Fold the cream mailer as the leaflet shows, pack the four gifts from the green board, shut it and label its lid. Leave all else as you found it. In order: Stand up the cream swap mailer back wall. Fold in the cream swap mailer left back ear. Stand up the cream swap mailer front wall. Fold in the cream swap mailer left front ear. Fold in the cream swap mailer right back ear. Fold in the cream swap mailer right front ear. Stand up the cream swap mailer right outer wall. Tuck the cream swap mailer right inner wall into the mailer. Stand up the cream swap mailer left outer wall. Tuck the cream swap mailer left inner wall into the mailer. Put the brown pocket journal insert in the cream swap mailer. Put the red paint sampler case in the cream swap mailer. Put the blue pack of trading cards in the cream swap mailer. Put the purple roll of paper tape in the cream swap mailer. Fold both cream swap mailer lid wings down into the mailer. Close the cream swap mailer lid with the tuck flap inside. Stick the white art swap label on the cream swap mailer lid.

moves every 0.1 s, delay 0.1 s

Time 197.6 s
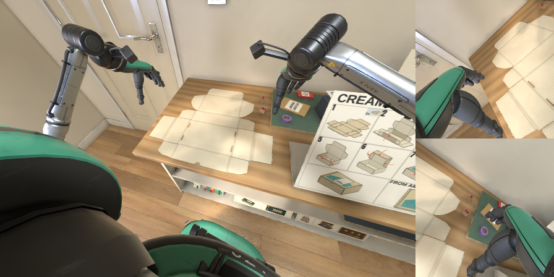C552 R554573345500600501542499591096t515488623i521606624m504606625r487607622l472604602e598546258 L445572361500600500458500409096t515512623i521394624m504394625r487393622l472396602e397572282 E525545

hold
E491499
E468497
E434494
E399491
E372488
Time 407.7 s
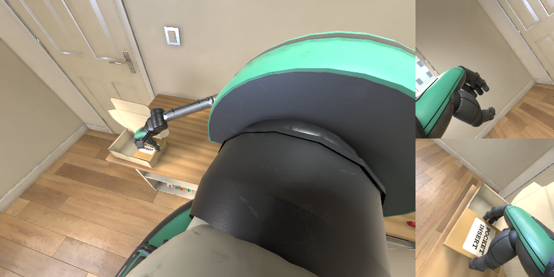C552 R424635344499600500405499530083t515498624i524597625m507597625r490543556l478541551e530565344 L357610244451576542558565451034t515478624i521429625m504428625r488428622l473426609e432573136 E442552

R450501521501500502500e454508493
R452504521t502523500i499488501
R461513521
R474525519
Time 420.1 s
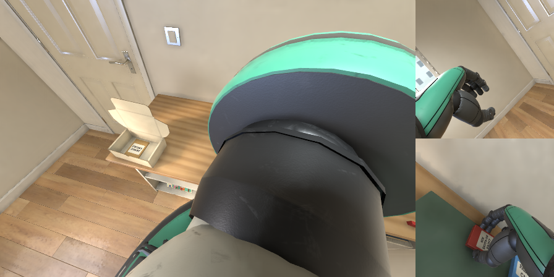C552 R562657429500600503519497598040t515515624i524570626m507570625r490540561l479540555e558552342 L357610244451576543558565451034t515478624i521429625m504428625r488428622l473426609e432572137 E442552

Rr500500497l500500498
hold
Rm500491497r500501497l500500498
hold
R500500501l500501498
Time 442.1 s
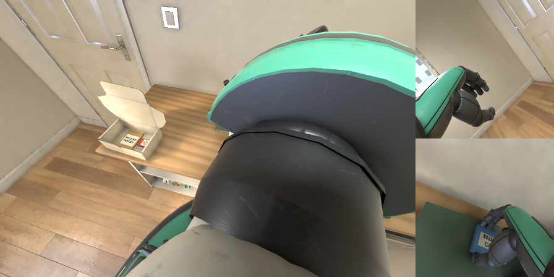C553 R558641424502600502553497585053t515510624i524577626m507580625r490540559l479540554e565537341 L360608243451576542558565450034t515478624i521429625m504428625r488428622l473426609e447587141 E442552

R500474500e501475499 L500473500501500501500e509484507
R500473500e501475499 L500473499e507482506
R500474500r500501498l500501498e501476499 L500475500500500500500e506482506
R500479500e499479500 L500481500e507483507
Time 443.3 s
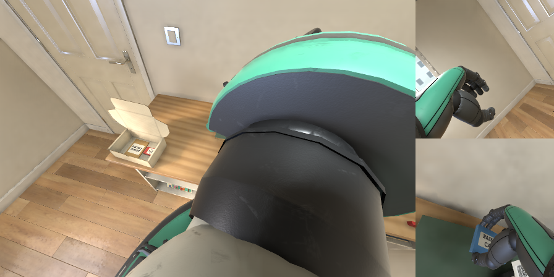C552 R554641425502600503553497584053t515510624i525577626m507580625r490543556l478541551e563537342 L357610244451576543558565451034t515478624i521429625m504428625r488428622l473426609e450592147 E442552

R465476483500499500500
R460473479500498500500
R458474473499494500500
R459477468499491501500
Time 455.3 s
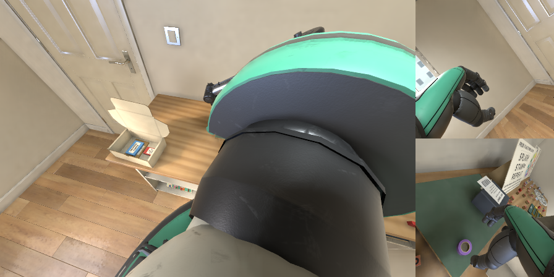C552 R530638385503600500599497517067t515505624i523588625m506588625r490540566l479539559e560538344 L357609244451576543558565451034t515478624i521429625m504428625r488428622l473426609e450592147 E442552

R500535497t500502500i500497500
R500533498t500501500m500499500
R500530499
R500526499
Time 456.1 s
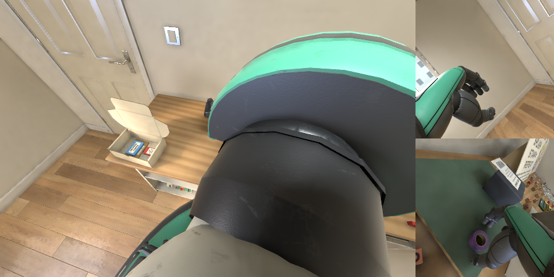C552 R530657384503600500599497517063t515508624i523586625m506586625r490540566l479539559e552549345 L357609244451576543558565451034t515478624i521429625m504428625r488428622l473426609e450592147 E442552

hold
hold
R500500500t500506500i500493500m500494500
R500501500t500511500i500487500m500489500
Rt500512500i500487500m500488500
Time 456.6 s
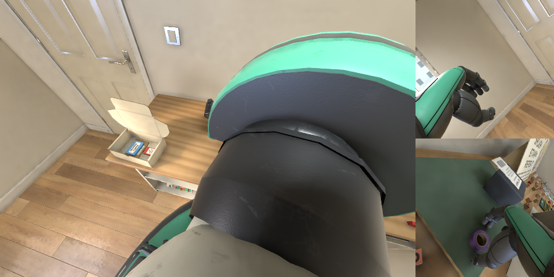C552 R530657384502600500599498517051t515511624i524577625m506579625r490540566l479539559e552549346 L357609244451576543558565451034t515478624i521429625m504428625r488428622l473426609e450592147 E442552

Rt500512500i500488500m500488500
R501501500500500500500t500511500i500489500m500488500
Rt500510500i500491500m500490500
Rt500499500i500502500m500495500
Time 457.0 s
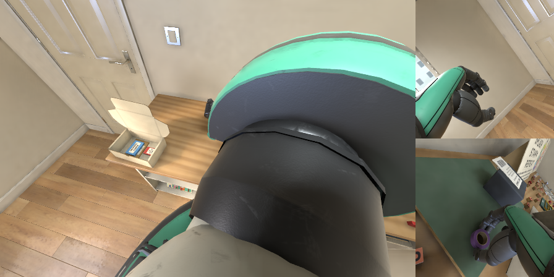C552 R530657384502600501599498517035t514517625i524567626m506567626r490540566l479539559e552549346 L357609244451576543558565451034t515478624i521429625m504428625r488428622l473426609e450592147 E442552

Rt501505499i500499500m500500499
Rt501513497i499495498m500497498r500501498l500501498
R500495500t502522495i499490498m500493497r500500497l501500497
R498483502t502522495m499491497
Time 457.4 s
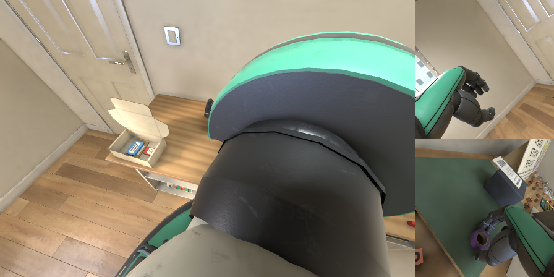C552 R530655384502600500599498517033t515519624i524568625m507568625r490540564l479539557e552548345 L357609244451576543558565451034t515478624i521429625m504428625r488428622l473426609e450592147 E442552

R494467504i499489498m499490497r500500497l501501498
R491454506i498488497r500500497l501501498
R487447504500496500500l500500498
R483446499500489500500r500500497l500500498
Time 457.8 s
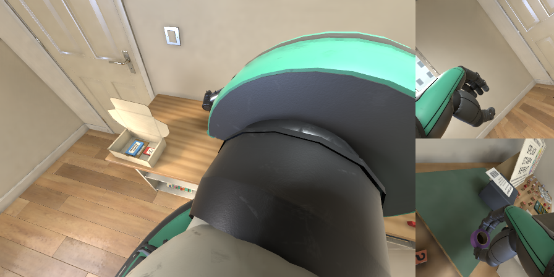C552 R526637385502600501598498521033t515519624i524568626m506567625r490540561l479540555e557541345 L357609244451576543558565451034t515478624i521429625m504428625r488428622l473426609e450592147 E442552

R477453493499480500500
R469464489499472501500t501521496i499489497r500501497l500501498
R464473487499467501500
R461476486499466501500
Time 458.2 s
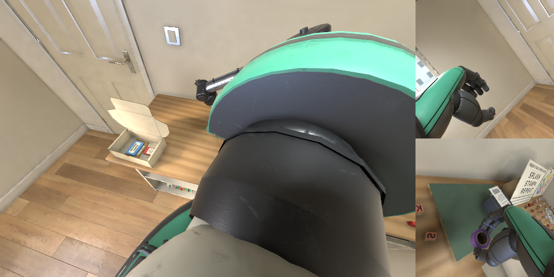C552 R515624382501600501586499551033t515519624i524568626m506567625r490541558l478540553e562535343 L357609244451576543558565451034t515478624i521429625m504428625r488428622l473426609e450592147 E442552

R462477485499466501500r500501498l500501498
R464479483499465501500
R467483481499465501500
R470489477499466501500t501521495r500502499
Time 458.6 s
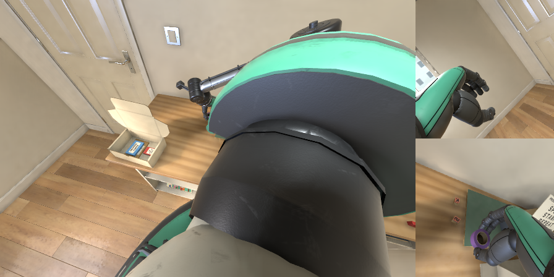C552 R501615375500600500552500586033t515519624i524568626m506567625r490541556l478541551e565532342 L357609244451576543558565451034t515478624i521429625m504428625r488428622l473426609e450592147 E442552

R474495473500466501500
R477499470500466500500
R479502467500465500500
R480505466499465501500
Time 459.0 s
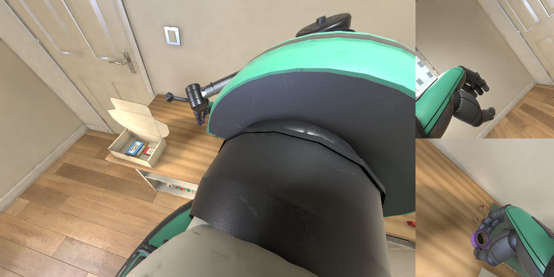C552 R490615362501600500500500600033t514519624i524568626m506567625r490543556l478541551e567530341 L357609244451576543558565451034t515478624i521429625m504428625r488428622l473426609e450592147 E442552

R481506465499466501500e508498496
R482507465499466501500
R480507466500466501500
R479508466499466500500
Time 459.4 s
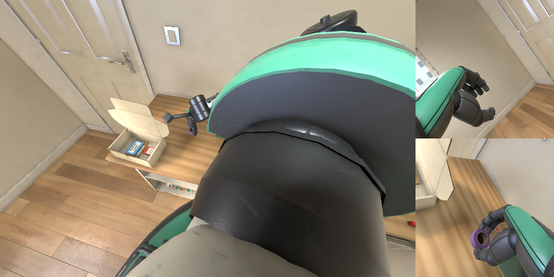C552 R482617348500600500453500589033t514519624i524568625m506567625r490543556l478541551e569529339 L357609244451576543558565451034t515478624i521429625m504428625r488428622l473426609e450592147 E442552

R473511468499466500500
R467517472499465501500
R459522476499466501500
R453526479500467501500
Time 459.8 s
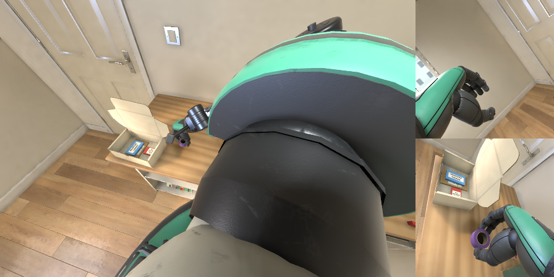C552 R470623337501600500421501561033t514519624i524568625m506567625r490543556l478541551e563535343 L357609244451576543558565451034t515478624i521429625m504428625r488428622l473426609e450592147 E442552

R454525483500470501500
R461522487500476501500
R474514492499484501500
R488506496
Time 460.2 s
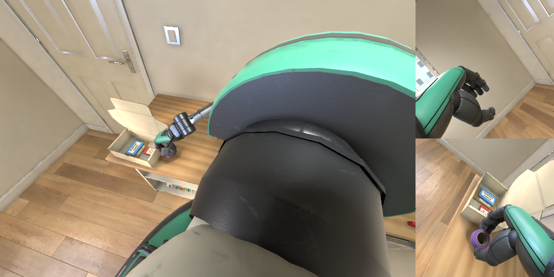C552 R454632331500600500404500529033t514519624i524568625m506567625r490543556l478541551e552546346 L358609244451576543558565451034t515478624i521429625m504428625r488428622l473426609e450592147 E442552

R497501500500499500500
hold
hold
hold
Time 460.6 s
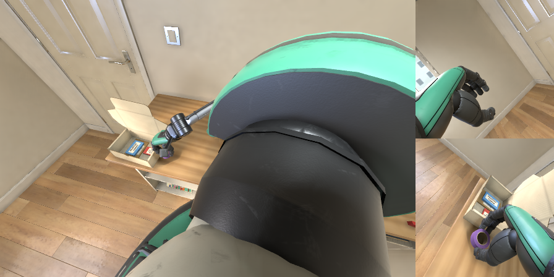C552 R454632331500600500404500530033t514519624i524568625m506567625r490543556l478541551e551547346 L357609244451576543558565451034t515478624i521429625m504428625r488428622l473426609e450592147 E442552

hold
hold
R501501500
hold
hold
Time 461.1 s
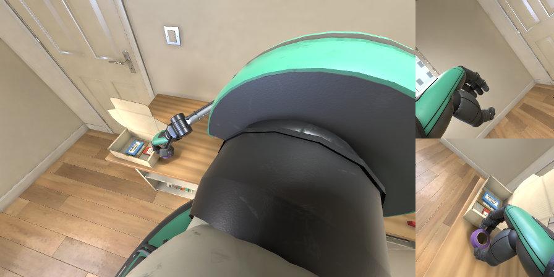C552 R454632331500600500405500530033t514519624i524568625m506567625r490543556l478541551e551547346 L357609244451576543558565451034t515478624i521429625m504428625r488428622l473426609e450592147 E442552

hold
R486500505
R471501511e477510504
R456501517500499501500e466513505
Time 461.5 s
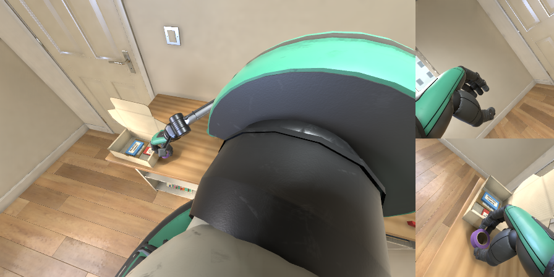C552 R448633333500600500405500530033t514519624i524568625m506567625r490543556l478541551e547549347 L357609244451576543558565451034t515478624i521429625m504428625r488428622l473426609e450592147 E442552

R450502520e461514504
R447503520e457515502
R446502520
R446501521501500502500
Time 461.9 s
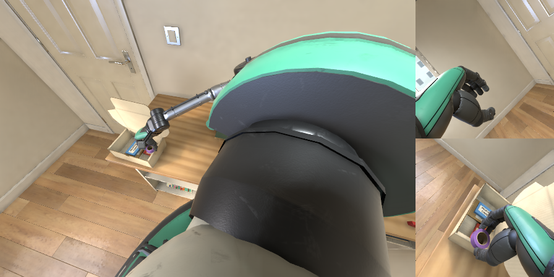C552 R425634342500600499404500529033t514519624i524568625m506567625r490543556l478541551e530555348 L358609244451576543558565451034t515478624i521429625m504428625r488428622l473426609e450592147 E442552

R446501521
R447502521
R449504520
R463517519501501501500
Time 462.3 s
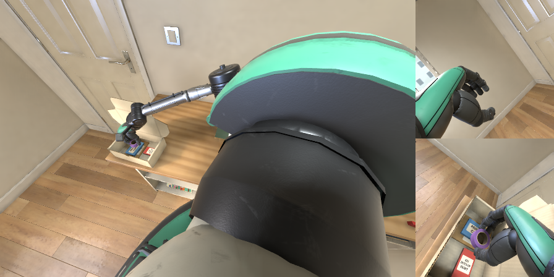C552 R406635350499600500404499529033t514519624i524568625m506567625r490543556l478541551e511559344 L357609244451576543558565451034t515478624i521429625m504428625r488428622l473426609e450592147 E442552

R478530517e470511485
R492538511
R498537505
R502532501
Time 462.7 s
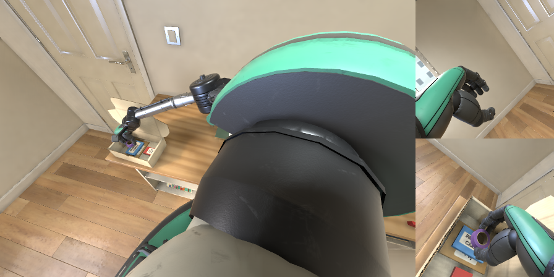C552 R400648354498600500404499529033t514519624i524568625m506567625r490543556l478541551e501564338 L357609244451576543558565451034t515478624i521429625m504428625r488428622l473426609e450592147 E442552

R501523501
R500512500
hold
R501500500
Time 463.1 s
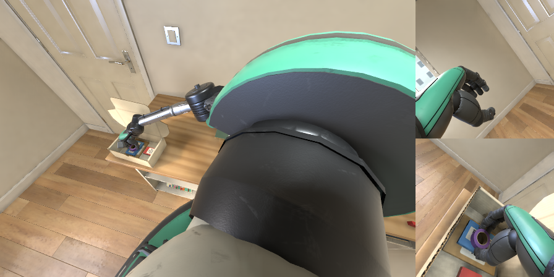C552 R400654354498600501404498530033t514519624i524568625m506567625r490543556l478541551e499567336 L358609244451576543558565451034t515478624i521429625m504428625r488428622l473426609e450592147 E442552

hold
hold
Rt500510498i499494498m500495498
Rt501500500i500499500m500499500
Rt500499500i500501500m500501500
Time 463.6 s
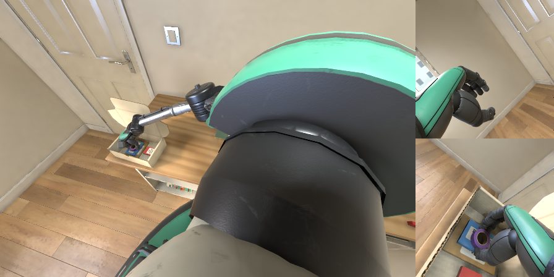C552 R401654354498600501404498530034t514519624i524568625m506567625r490543556l478541551e499567336 L357609244451576543558565451034t515478624i521429625m504428625r488428622l473426609e450592147 E442552

Rt500499500i500502500m500502500
Rt500499500i500503500m500503500
Rt500498500i500503500m500503500
Rt500493500i500510500m500510500r500498504l500499503
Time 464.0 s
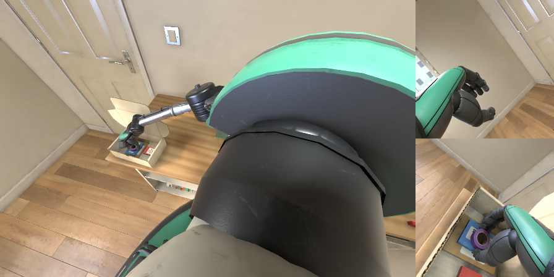C552 R401654355498600501404498530038t514516624i524570625m506570625r490543556l478541551e499567336 L357609244451576543558565451034t515478624i521429625m504428625r488428622l473426609e450592147 E442552

Rt500495500i500510500m500510500r500499504
Rt500498500r500498507l501498506
Ri500503500r500500504l500499504
Rr500500504l500500502
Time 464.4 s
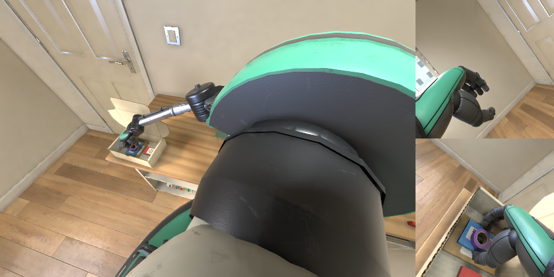C552 R401654355498600501404498530053t514512625i524580626m506580625r490541562l478539556e499567336 L357609244451576543558565451034t515478624i521429625m504428625r488428622l473426609e450592147 E442552

Rr500500502l500500502
Rr500500502
Rt501501500
Rr500499501l501500502
Rr500499501
hold
R500498500r500500501
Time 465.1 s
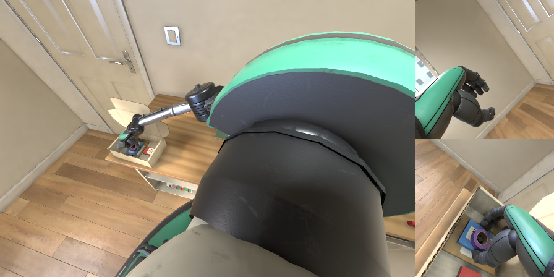C552 R401654355498600501404498530052t515513625i524581626m506580625r490540565l479539559e499567336 L357609244451576543558565451034t515478624i521429625m504428625r488428622l473426609e450592147 E442552

R500488500
R500474499
R502460497
R505452493
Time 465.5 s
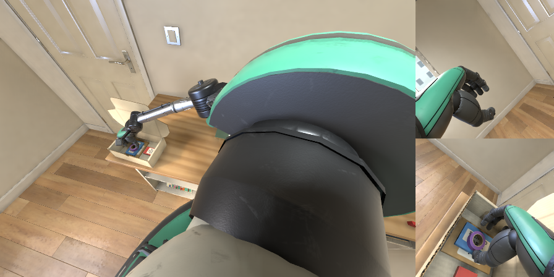C552 R401642354498600501405498530052t515513625i524581626m506580625r490541566l479539560e503563339 L357609244451576543558565451034t515478624i521429625m504428625r488428622l473426609e450592147 E442552

R516450485e528476520
R528452478499500499500
R535455475499499498500
R537456476
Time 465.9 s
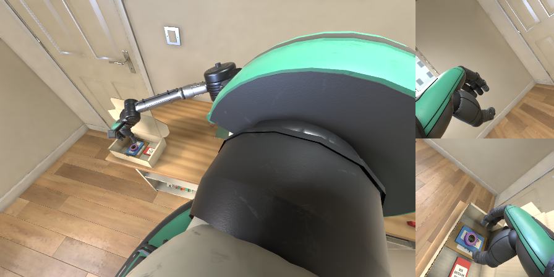C552 R412624345498600501404498529052t515513625i524581626m506580625r490541566l479539560e516555347 L357609244451576543558565451034t515478624i521429625m504428625r488428622l473426609e450592147 E442552

R537454481499499498500
R537451487
R536449495498498498500
R535449501
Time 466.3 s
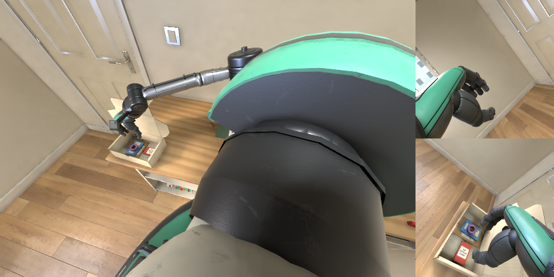C552 R425607341499600501404499528052t515513625i524581626m506580625r490541566l479539560e532546350 L357609244451576543558565451034t515478624i521429625m504428625r488428622l473426609e450592147 E442552

R535448504499497499500
R534450505
R528458504499498499500
R521468503499498499500
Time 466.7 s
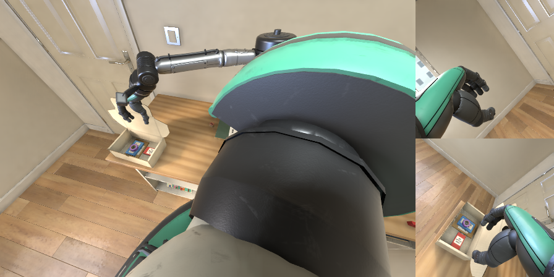C552 R438588343499600500403499526052t515513625i524581626m506580625r490541566l479539560e546538349 L357609244451576543558565451034t515478624i521429625m504428625r488428622l473426609e450592147 E442552

R511482502
R504493501
hold
hold
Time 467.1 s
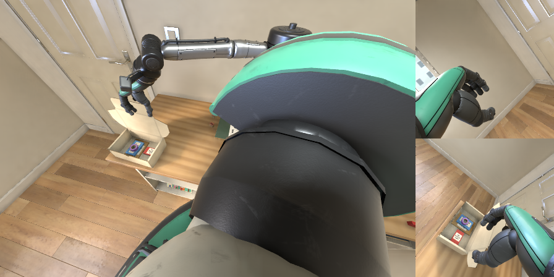C552 R441583343500600500403500524052t515513625i524581626m506580625r490541566l479539560e550536348 L357609244451576543558565451034t515478624i521429625m504428625r488428622l473426609e450592147 E442552

hold
B500501498
B502505493
B504511485
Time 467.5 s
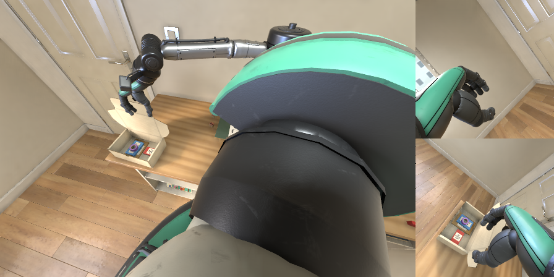C552 R441583343500600500403500524052t515513625i524581626m506580625r490541566l479539560e549536348 L357609244451576543558565451034t515478624i521429625m504428625r488428622l473426609e450592147 E442552

B507517477
B509522468
B512528460
B514533452
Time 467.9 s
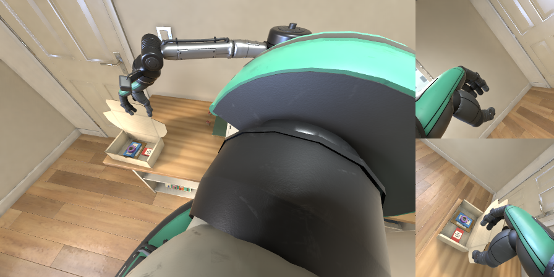C552 R441583343500600500403500524052t515513625i524581626m506580625r490541566l479539560e549536348 L357609244451576543558565451034t515478624i521429625m504428625r488428622l473426609e450592147 E442552

B517538445
B519542438
B521547432
B523550426
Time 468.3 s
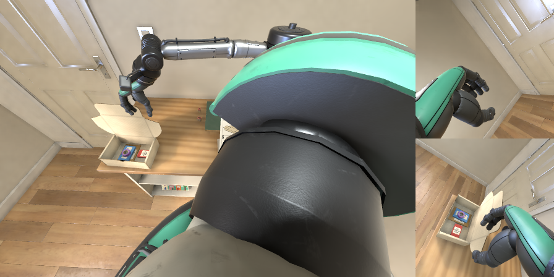C552 R441583343500600500403500524052t515513625i524581626m506580625r490541566l479539560e549536348 L357609244451576543558565451034t515478624i521429625m504428625r488428622l473426609e450592147 E442552

B525554421
B526556418
B527558415
B528559412
